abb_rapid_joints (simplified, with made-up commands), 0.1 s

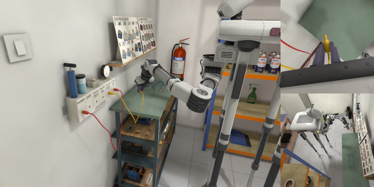R joints -91 84 77 129 -92 -74 -2, 657 113 963, 41 -28 -87, -57 -82 0, 15. Torso joints 617. Base. Camera 212 1122 1392, 37 -85 -38, -91 -41 1
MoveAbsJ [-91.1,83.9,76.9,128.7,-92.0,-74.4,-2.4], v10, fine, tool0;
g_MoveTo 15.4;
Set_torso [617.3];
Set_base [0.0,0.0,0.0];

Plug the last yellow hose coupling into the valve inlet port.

MoveAbsJ [-95.2,86.0,73.6,125.7,-94.1,-76.7,-5.0], v400, fine, tool0;
g_MoveTo 0.4;
Set_torso [614.1];
Set_base [-0.1,0.0,0.0];
